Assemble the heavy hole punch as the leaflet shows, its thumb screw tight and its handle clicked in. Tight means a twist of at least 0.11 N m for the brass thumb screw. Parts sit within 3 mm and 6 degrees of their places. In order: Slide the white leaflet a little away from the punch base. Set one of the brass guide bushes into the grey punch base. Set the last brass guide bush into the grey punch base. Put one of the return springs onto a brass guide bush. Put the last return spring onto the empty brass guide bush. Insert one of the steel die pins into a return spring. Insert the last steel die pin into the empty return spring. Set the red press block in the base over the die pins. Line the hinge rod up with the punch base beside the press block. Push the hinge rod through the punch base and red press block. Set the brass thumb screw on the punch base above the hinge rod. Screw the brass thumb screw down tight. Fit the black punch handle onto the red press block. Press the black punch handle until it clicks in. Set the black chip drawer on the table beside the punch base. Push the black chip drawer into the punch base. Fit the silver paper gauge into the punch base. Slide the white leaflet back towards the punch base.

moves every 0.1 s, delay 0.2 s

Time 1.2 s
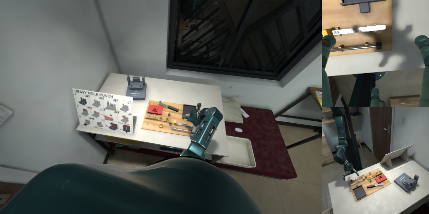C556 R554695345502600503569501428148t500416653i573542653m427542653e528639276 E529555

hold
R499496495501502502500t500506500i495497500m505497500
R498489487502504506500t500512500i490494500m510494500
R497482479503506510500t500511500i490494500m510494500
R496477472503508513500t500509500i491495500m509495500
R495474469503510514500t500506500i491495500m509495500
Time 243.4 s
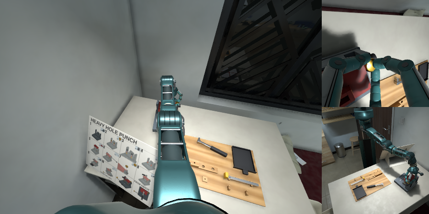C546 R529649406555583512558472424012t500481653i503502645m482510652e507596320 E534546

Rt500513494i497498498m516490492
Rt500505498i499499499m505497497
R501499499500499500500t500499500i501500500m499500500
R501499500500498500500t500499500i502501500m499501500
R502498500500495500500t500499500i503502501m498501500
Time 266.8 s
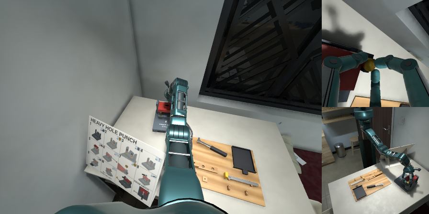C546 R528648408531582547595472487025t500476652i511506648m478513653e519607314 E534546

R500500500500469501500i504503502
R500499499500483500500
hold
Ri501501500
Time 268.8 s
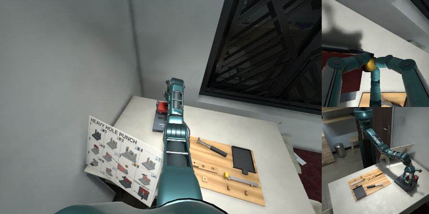C546 R529649407548583529580472447015t500480652i506503647m483510652e510604317 E534546

R499500500501516500500t500509496i502501501m512493494
hold
Rt500511495i501501501m515492493
Rt500507497i504502502m510495495
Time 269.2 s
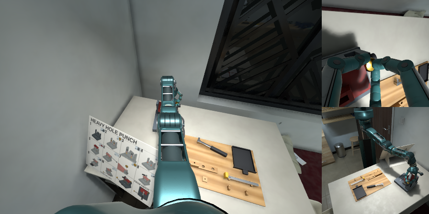C546 R529649406554583512558473424012t500480652i503502645m483510652e507596320 E534546

R500500500t500504498i502501501m506497497
R500499500500499500500t500501500i500500499m501499500
R501499500t500499500i499499499m499500500
R501499500500498500500t500499500i500500499m499501500
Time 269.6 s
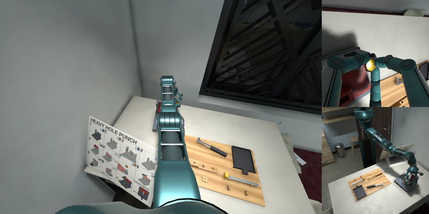C546 R529649406554583512559473424016t500479652i506503647m482510652e507597320 E534546

R501499500500492500500t500498499i502501500m499501499
R501499500500479500500t500498499m498501499
R501500500500467500500t500498500i502501501
R502500500500460500500t500499500
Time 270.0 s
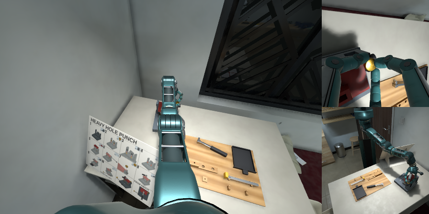C546 R529648407552583520569473433019t500477652i506504646m480512652e509602318 E534546

R501500500500458500500i504503501
R500500500499457500500i508504503m500500501
R500500500499457500500t500500501i510506505
R500500500500459501500t500499501i509505505
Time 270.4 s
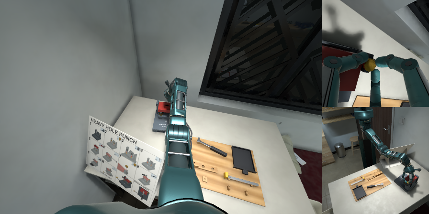C546 R528648407532583546595472484024t500476652i510506647m479512652e517608314 E534546

R501500500500462501500i507504503
R500500500499472500500
hold
R499500499500497500500
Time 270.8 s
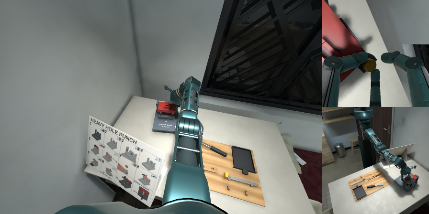C546 R528648408505583556590472534031t500475653i520511652m479512653e525597318 E534546

hold
hold
Rt500501500
Rt500505500i497498501
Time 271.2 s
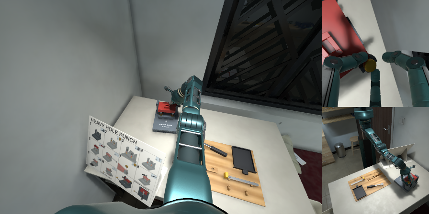C546 R528648408503583556589472536032t500475653i520512652m479512653e526596318 E534546

R500501499500502500500
Rt500505500i496498500
R500501500500505500500i495497500
R500500500500516500500t500504499i495497498m505497498
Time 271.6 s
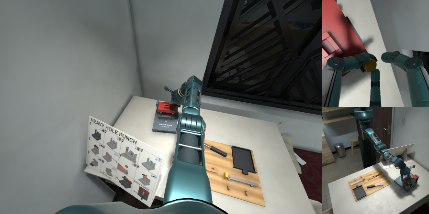C546 R528649407504583556589472535027t500480653i518510653m479512653e525598317 E534546

R500501500500527500500t500510495i489493494m513492494
R499501500500533500500
R500500500500535500500t500507496i495497497m509495496
R500500500500535500500
